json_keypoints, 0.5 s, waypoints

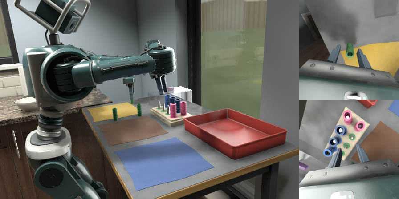R 468 -73 140, 13 -13 -98, -70 -71 0, 45. L 426 273 50, 1 0 -100, -43 -90 -1, 51. Base. Camera -12 -1052 406, 37 89 -27, 91 -40 -6
{"right": {"points": [452.4, -57.3, 258.1, 490.8, -50.0, 140.0, 444.7, -96.4, 140.3]}, "left": {"points": [424.2, 272.9, 169.8, 410.5, 241.1, 49.6, 441.0, 305.2, 50.1]}, "base": [0.0, 0.0, 0.000]}

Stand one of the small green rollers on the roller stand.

{"right": {"points": [393.0, 24.0, 247.7, 419.9, 46.6, 127.7, 370.3, -3.2, 127.8]}, "left": {"points": [424.2, 272.9, 169.9, 410.5, 241.1, 49.6, 441.0, 305.1, 50.1]}, "base": [-0.1, 0.0, 0.000]}
